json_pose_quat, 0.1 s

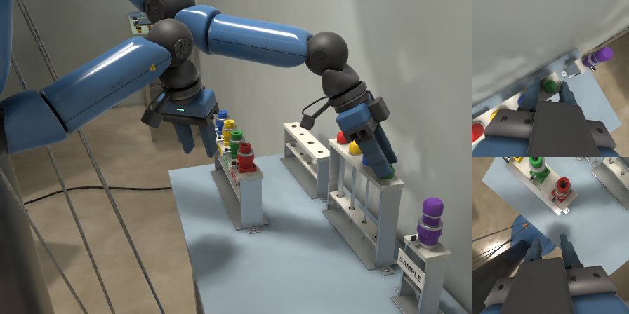R 305 -83 227, 19 24 -95, 78 -62 0, 40. L 614 -236 212, 40 -33 -85, -64 -76 0, 40. Base. Camera 192 -887 584, 20 88 -43, 97 -24 -4
{"right": {"position": [0.305, -0.083, 0.227], "rotation": [0.066, -0.890, -0.430, -0.138], "gripper": 0.040}, "left": {"position": [0.614, -0.236, 0.212], "rotation": [0.092, 0.904, -0.331, 0.255], "gripper": 0.040}, "base": [0.000, 0.000, 0.000]}

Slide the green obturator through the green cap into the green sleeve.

{"left": {"position": [0.614, -0.237, 0.203], "rotation": [0.092, 0.904, -0.330, 0.255], "gripper": 0.000}}
